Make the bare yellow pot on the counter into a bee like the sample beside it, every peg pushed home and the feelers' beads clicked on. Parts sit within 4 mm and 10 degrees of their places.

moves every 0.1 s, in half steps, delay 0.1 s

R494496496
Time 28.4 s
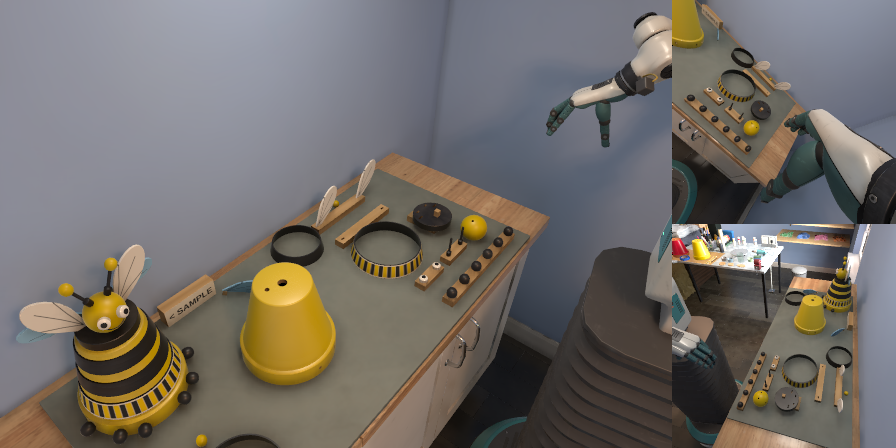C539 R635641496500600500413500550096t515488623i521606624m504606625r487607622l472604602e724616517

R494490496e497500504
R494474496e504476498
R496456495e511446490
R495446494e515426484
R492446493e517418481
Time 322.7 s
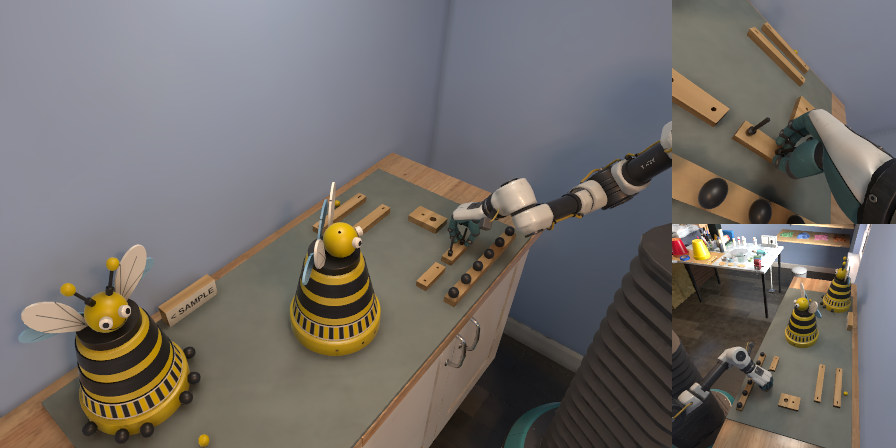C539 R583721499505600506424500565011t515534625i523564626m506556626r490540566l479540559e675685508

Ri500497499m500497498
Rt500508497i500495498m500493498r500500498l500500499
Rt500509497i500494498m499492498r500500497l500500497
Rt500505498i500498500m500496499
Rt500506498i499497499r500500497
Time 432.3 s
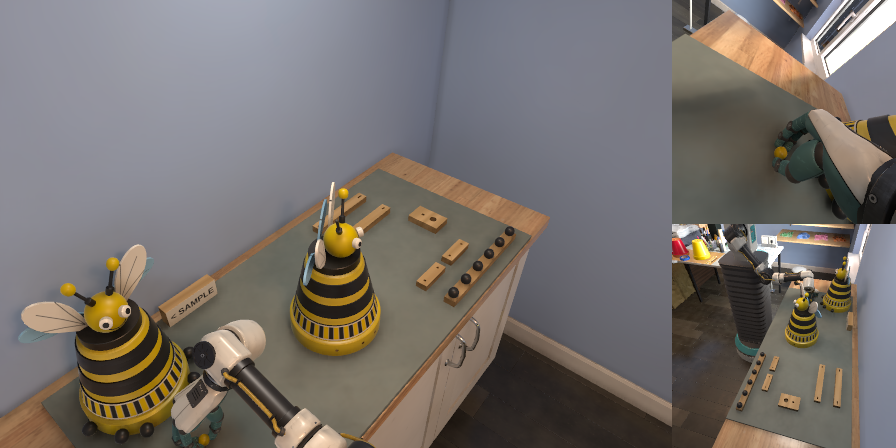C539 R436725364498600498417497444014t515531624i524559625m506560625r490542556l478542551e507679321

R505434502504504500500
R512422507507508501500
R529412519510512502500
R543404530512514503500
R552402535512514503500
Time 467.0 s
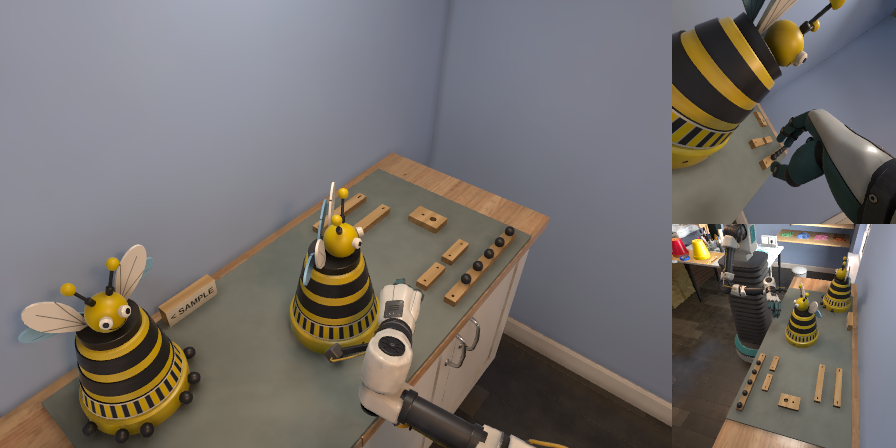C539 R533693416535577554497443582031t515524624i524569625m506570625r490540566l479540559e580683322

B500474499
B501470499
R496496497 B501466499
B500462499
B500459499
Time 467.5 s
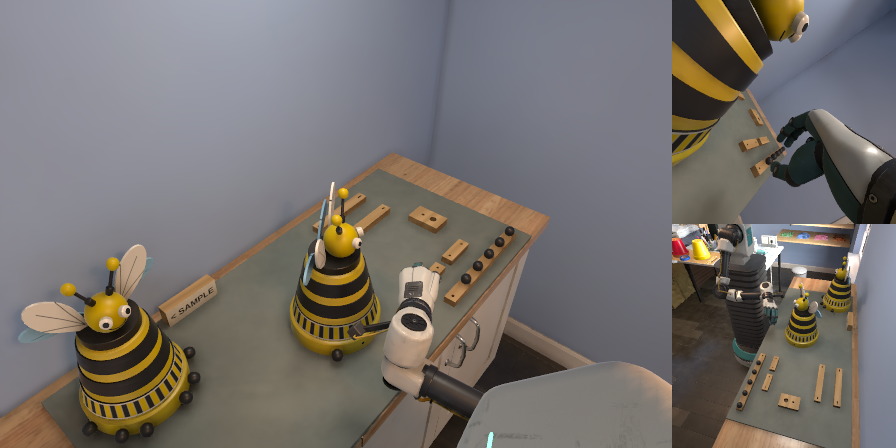C539 R543693428535577554498443582031t515524624i524569625m506570625r490540566l479540559e589683332

B501456499
B501454499
B500451499
B500451499
B500450499
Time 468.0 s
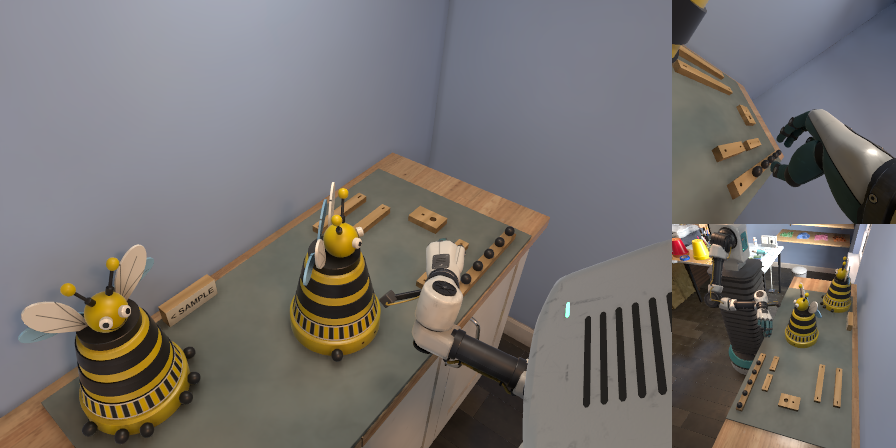C539 R561693450535577554498443582031t515524624i524569625m506570625r490540566l479540559e608683354

B501450499
B501451499
B500452498
B500453498
B501456499
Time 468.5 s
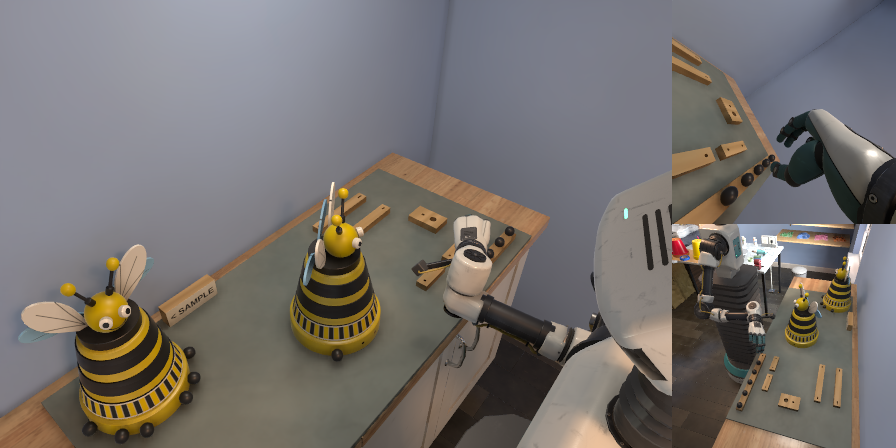C539 R579693470536577553498443582031t515524624i524569625m506570625r490540566l479540559e625683375

B501459499
B500462499
B500466499
B500470500
B500474500
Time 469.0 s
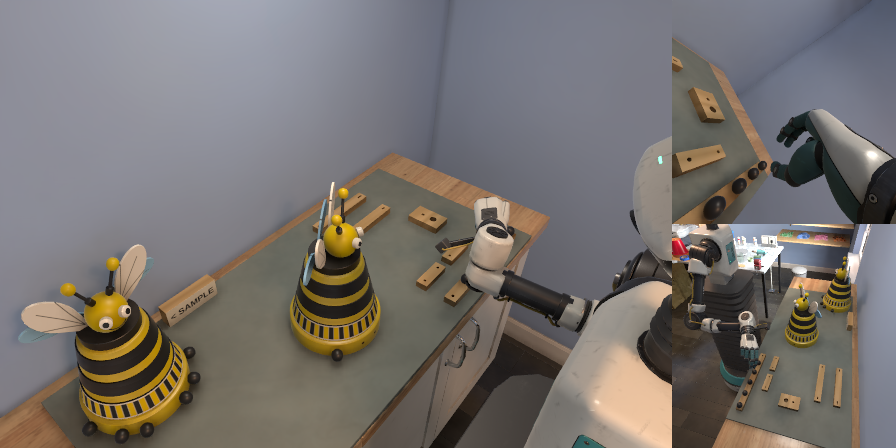C539 R592693484536577553499443582031t515524624i524569625m506570625r490540566l479540559e636683388

B500479499
B501484499
B501489500
B500495500
hold
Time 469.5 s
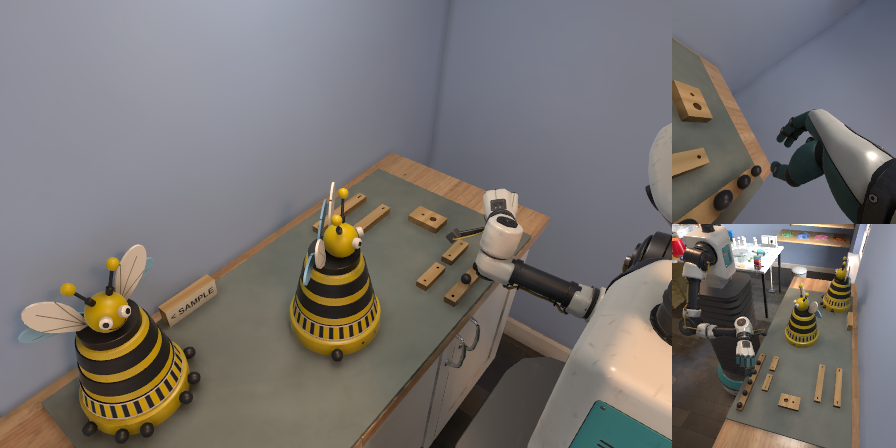C539 R598693492536577553499443582031t515524624i524569625m506570625r490540566l479540559e643683396

hold
hold
hold
hold
hold
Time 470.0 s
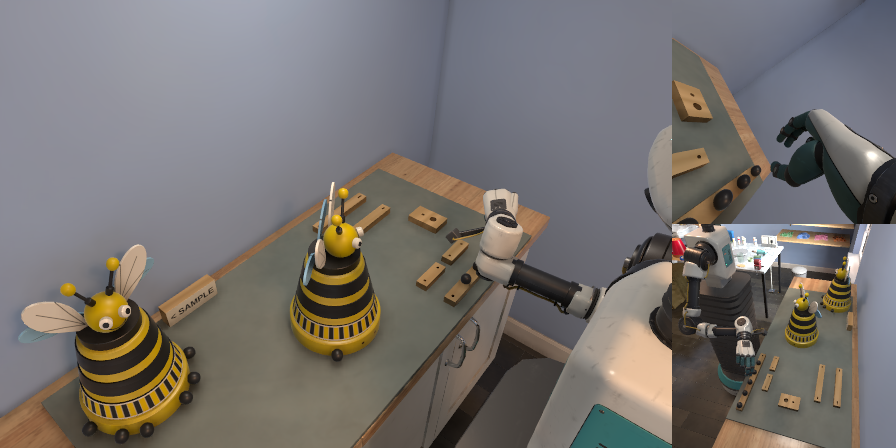C539 R598693491536577553499443582031t515524624i524569625m506570625r490540566l479540559e643683396

hold
hold
hold
hold
hold
hold
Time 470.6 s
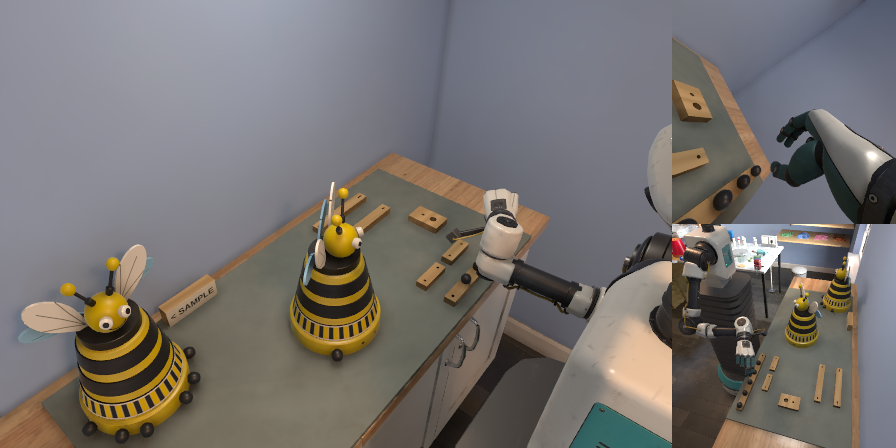C539 R598693491536577553499443582031t515524624i524569625m506570625r490540566l479540559e643683396

R499506498497496495500t500498500i500502500m500502500
R499514498497492488500
R499518498493488481500
R498516496491486476500
R498516496489482472500
R500520496489482472500
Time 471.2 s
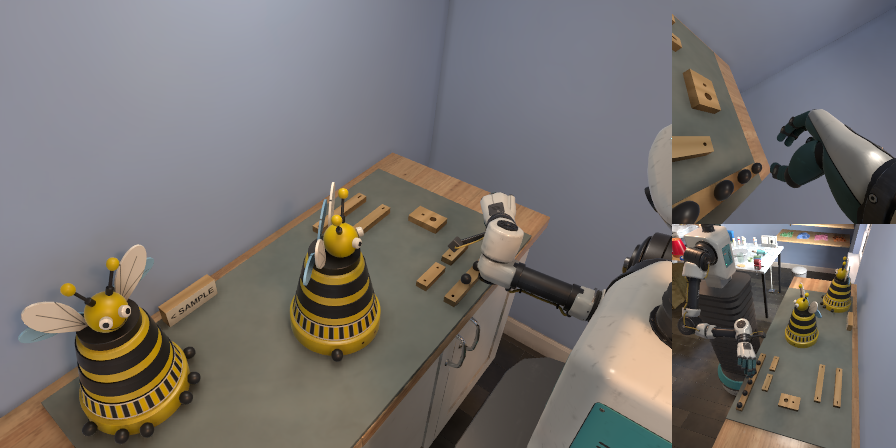C539 R598696491541574553486448584034t515522624i524571625m506571625r490540566l479540559e644683395

R503524496491482471500
R504530494491480471500
R502538495489480472500
R500544496490482474500
R501546497491484476500
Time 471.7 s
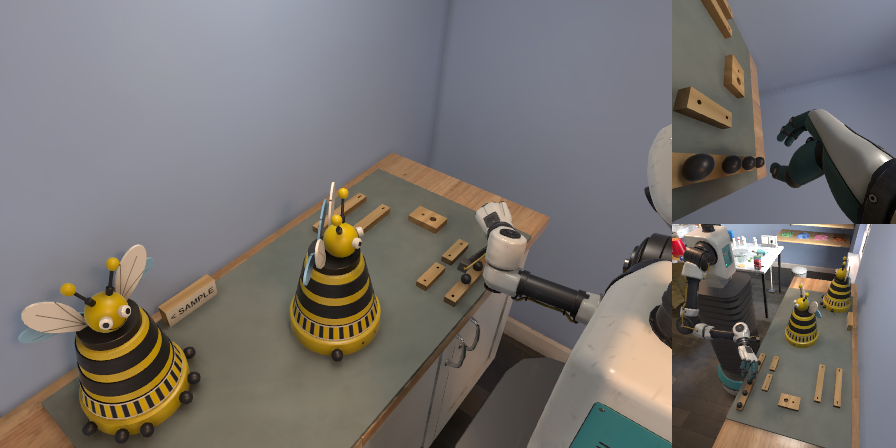C539 R599704490550568554460463584035t515522624i524571625m506571625r490540566l479540559e646683393

R502542499492484479500
R503530501495488485500
R504520503495492489500
R501510502497496495500
hold
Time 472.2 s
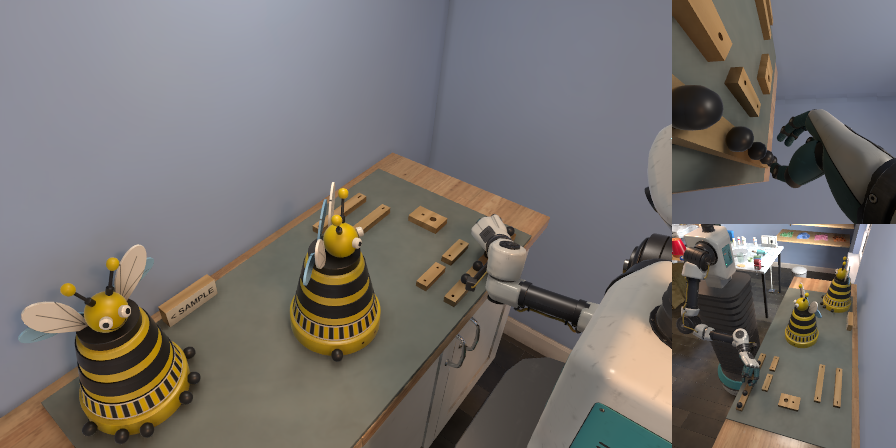C539 R601714491555563555445477580035t515522624i524571625m506571625r490540566l479540559e646684390

hold
hold
hold
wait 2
R509508509
R518518520
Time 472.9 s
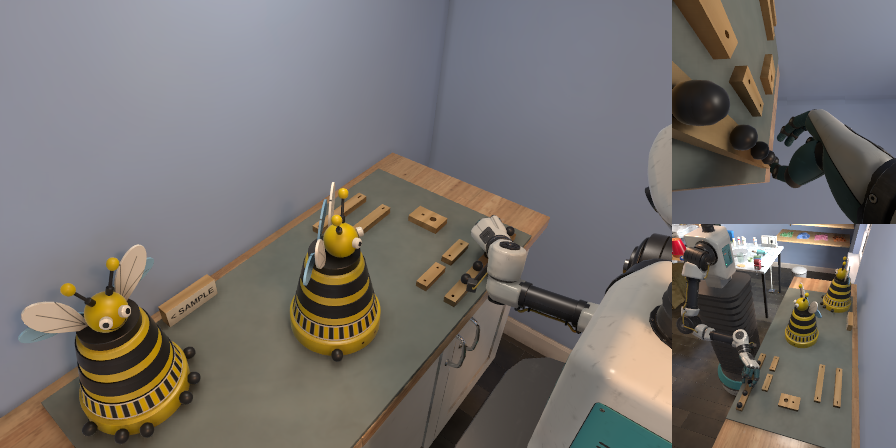C539 R601715491555563556445477580035t515522624i524571625m506571625r490540566l479540559e646684390

R522522523
R518518520
R515516517
R513514514
R508508507
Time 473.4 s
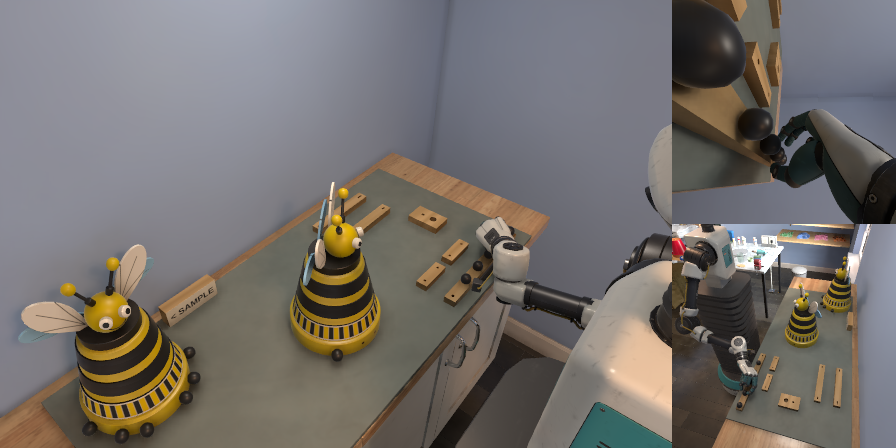C539 R606720496555562556445477580035t515522624i524571625m506571625r490540566l479540559e647683392

hold
hold
R497498499t500505500i500495500m500495500
hold
Rt500505500i500495500m500495500
Rt500504500i500495500m500495500
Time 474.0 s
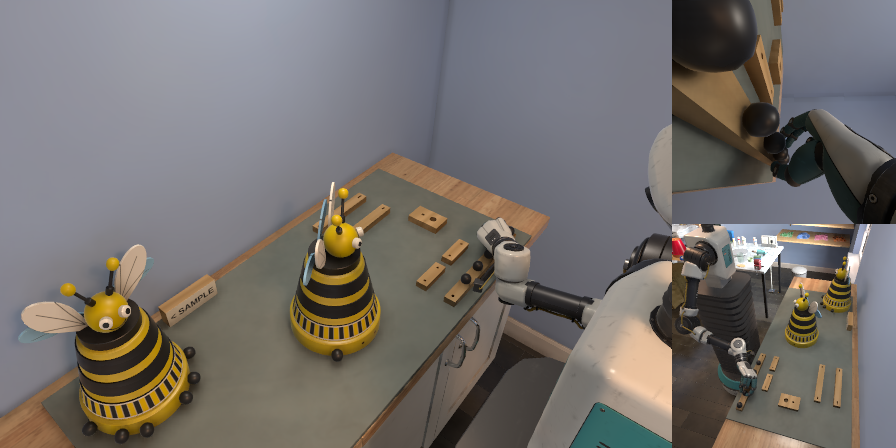C539 R607721497555562556445477580026t515526624i524567625m506567625r490540566l479540559e647683393

Rt500504500i500495500m500495500
Rt500504500i500495500m500495500
Rt500501500i500499500m500499500
Rt501506498i499498499m500498499r500500499
Rt501510497i499496498m500496498r500500497l500500497
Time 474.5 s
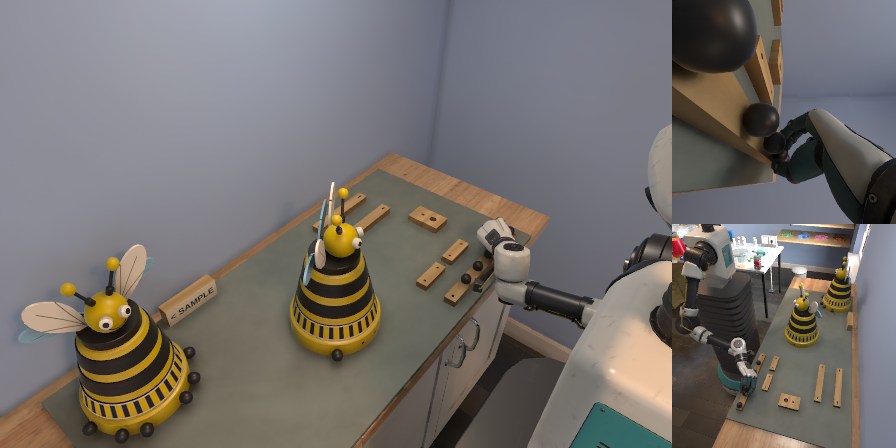C539 R607721497555562556445477580021t515528625i524563626m506563626r490540566l479540559e647683393

Rt501511497
Ri499494499m500495498r500500497l501500497
Rr500500497l501501498
Rl501501498
Rr500500497l500500498
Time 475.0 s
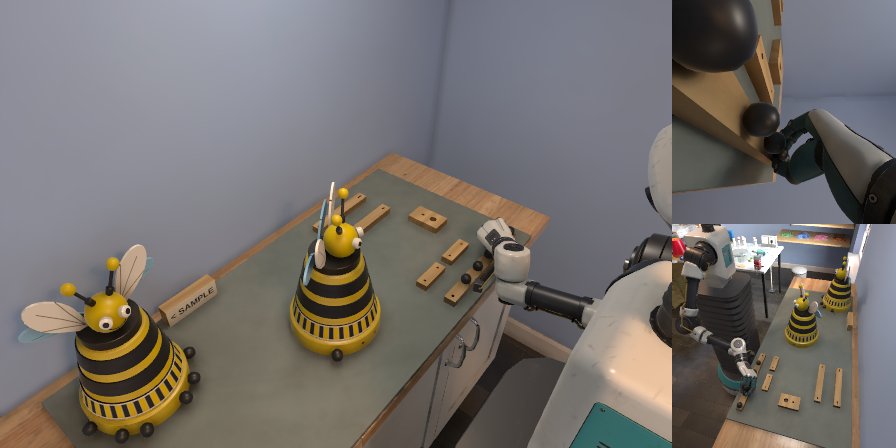C539 R607721497555563556445477580019t515529624i524563626m507563625r490540562l479540556e647683393

Rl500500498
Rr500501497l500500498
hold
Rr500501498l500501498
hold
Rr500501498
hold
hold
Rr499502499
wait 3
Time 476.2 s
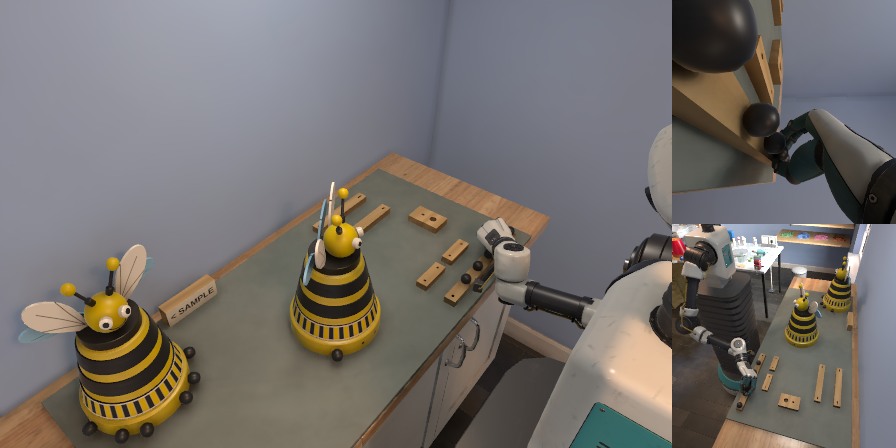C539 R607721497555563556445477580019t515529624i524563626m507563625r490543556l478541551e647683393

hold
R497476499
R497456499498500501500
R495440498495502503500
R488440497490502507500
R468444489482502513500
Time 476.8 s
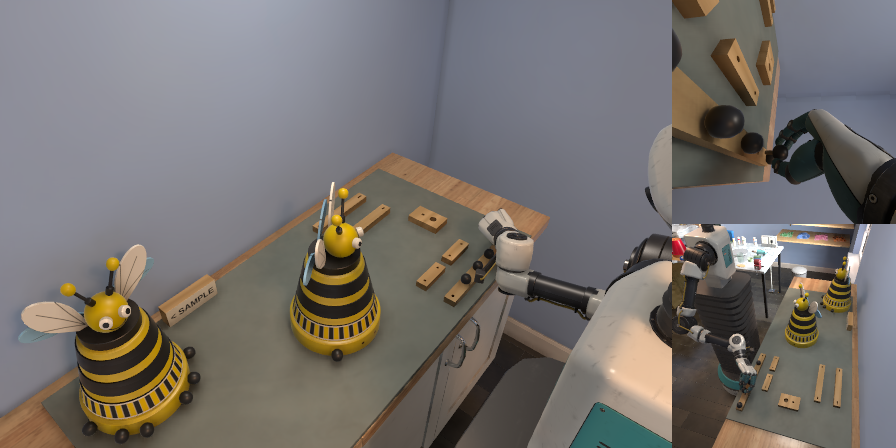C539 R606711497553566553446478581019t515529624i524563626m507563625r490543556l478541551e651678397

R448452480476500520500
R434464474472498525500
R427474473473496526500
R422480471473494526500
R420484472474492528500
